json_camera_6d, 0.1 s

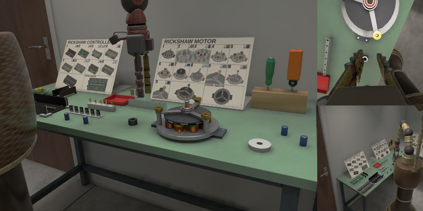R -54 -54 862, 6 95 32, -18 32 -93, 38. Base. Camera 361, -5 -95 -32
{"arm": {"position": [-0.054, -0.054, 0.862], "rotation": [0.982, -0.003, -0.188, -0.177, 0.323, -0.930], "gripper": 0.038}, "base": [0.000, 0.000, 0.000]}

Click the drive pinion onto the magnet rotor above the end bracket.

{"arm": {"position": [-0.083, -0.030, 0.894], "rotation": [0.998, -0.059, -0.023, -0.003, 0.318, -0.948], "gripper": 0.042}, "base": [0.000, 0.000, 0.000]}
